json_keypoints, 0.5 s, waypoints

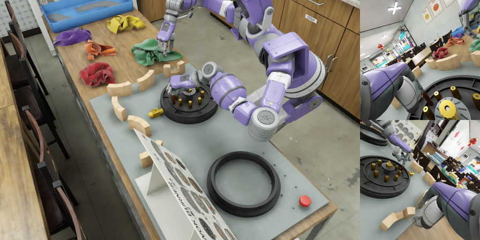R 482 -173 145, 0 0 -100, 71 70 0, 15, tips 15 26 124, 15 68 125, 7 43 74, -10 40 66. L 516 90 105, 30 -20 -93, -89 29 -34, 0, tips 21 -44 80, 17 -48 124, 6 -44 75, -10 -40 66. Base. Camera 679 1052 967, -13 -68 -73, -97 23 -4
{"right": {"points": [481.8, -173.0, 264.9, 469.7, -185.8, 144.9, 494.6, -161.1, 144.9], "thumb": [14.8, 25.6, 124.2], "index": [15.0, 68.2, 125.3], "middle": [6.6, 43.1, 73.7], "ring": [-9.8, 39.9, 66.2]}, "left": {"points": [480.9, 113.7, 217.2, 507.5, 93.1, 101.6, 525.3, 87.3, 108.4], "thumb": [20.9, -44.3, 80.5], "index": [17.2, -47.9, 124.4], "middle": [5.9, -43.7, 74.6], "ring": [-10.0, -40.2, 65.9]}, "base": [0.0, 0.0, 0.000]}

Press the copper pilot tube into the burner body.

{"right": {"points": [482.5, -172.9, 264.7, 470.3, -185.7, 144.8, 495.2, -161.1, 144.7], "thumb": [15.0, 25.0, 124.6], "index": [14.8, 67.7, 125.2], "middle": [6.5, 43.2, 74.0], "ring": [-9.8, 39.9, 65.5]}, "left": {"points": [479.0, 115.1, 207.3, 503.9, 95.2, 91.2, 522.1, 89.3, 97.9], "thumb": [21.6, -44.8, 80.5], "index": [16.9, -48.5, 125.0], "ring": [-9.5, -40.3, 66.6]}, "base": [-0.1, 0.2, 0.000]}
